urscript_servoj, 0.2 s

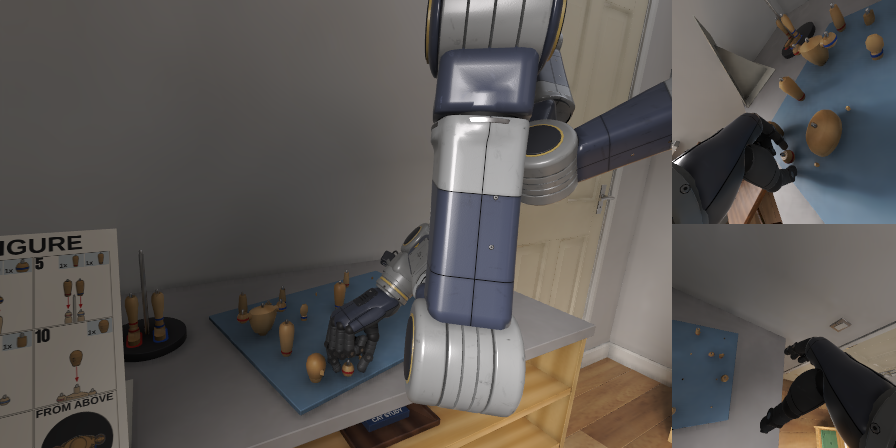R joints -61 67 51 102 -55 -96 -19, 507 -65 369, 0 0 -100, 100 0 0, 96, tips 15 -12 123, 21 106 124, 4 106 125, -13 107 122, -28 104 102. L joints -29 -10 9 99 -36 -108 102, 283 272 26, -14 8 -99, 2 -100 -8, 16, tips 14 -25 124, 15 -67 125, 6 -43 74, -10 -41 66, -21 -39 60. Torso joints 733. Base. Camera -250 414 394, 95 -20 -22, -19 -98 4
servoj([-1.0589, 1.1717, 0.8839, 1.7847, -0.9593, -1.6832, -0.3397]) # right
rq_move(0) # right
set_thumb([0.015, -0.012, 0.123]) # right
set_index([0.021, 0.106, 0.124]) # right
set_middle([0.004, 0.106, 0.125]) # right
set_ring([-0.013, 0.107, 0.122]) # right
set_little([-0.028, 0.104, 0.102]) # right
servoj([-0.5019, -0.1822, 0.1641, 1.7209, -0.6337, -1.8889, 1.7887]) # left
rq_move(213) # left
set_thumb([0.014, -0.025, 0.124]) # left
set_index([0.015, -0.067, 0.125]) # left
set_middle([0.006, -0.043, 0.074]) # left
set_ring([-0.010, -0.041, 0.066]) # left
set_little([-0.021, -0.039, 0.060]) # left
set_torso([0.733])
set_base([0.000, 0.000, 0.0000])

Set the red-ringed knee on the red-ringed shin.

servoj([-1.0590, 1.1723, 0.8832, 1.7833, -0.9601, -1.6832, -0.3388]) # right
servoj([-0.5022, -0.1832, 0.1641, 1.7152, -0.6356, -1.8859, 1.7912]) # left
rq_move(228) # left
set_thumb([0.015, -0.028, 0.124]) # left
set_index([0.015, -0.063, 0.125]) # left
set_middle([0.006, -0.044, 0.074]) # left
set_ring([-0.010, -0.040, 0.066]) # left
set_little([-0.021, -0.039, 0.059]) # left
